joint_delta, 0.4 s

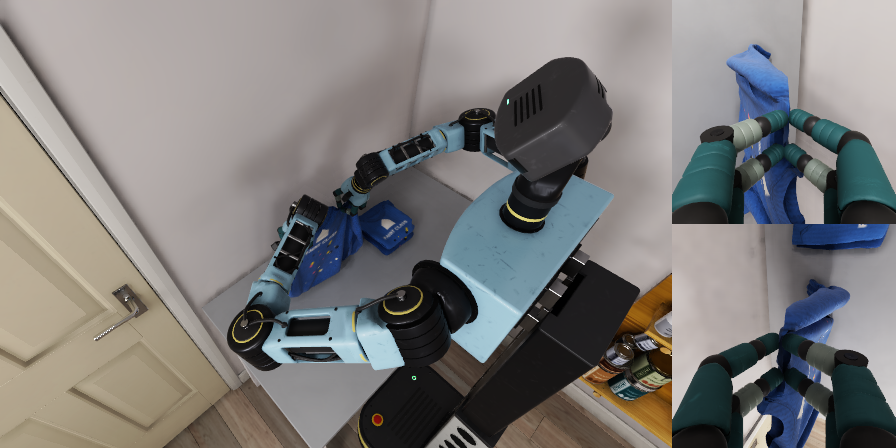R joints 75 30 -91 103 50 -77 -103, 524 -70 323, 43 0 -90, -90 0 -43, 0, tips 19 -10 129, 19 6 128, -19 7 128, -19 -8 129. L joints 58 42 -73 109 43 -81 -116, 526 141 323, 43 0 -90, 90 0 43, 0, tips 19 11 129, 19 -4 126, -19 -6 128, -19 7 129. Torso joints 940. Base. Camera -25 480 1146, 48 -44 -76, -69 -72 -2

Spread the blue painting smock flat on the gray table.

R445522453572415508576500t500517492i500477486m500476485r500525485 L432534458569422524566500t500482491i500521487m500525485r500475485 B500500500
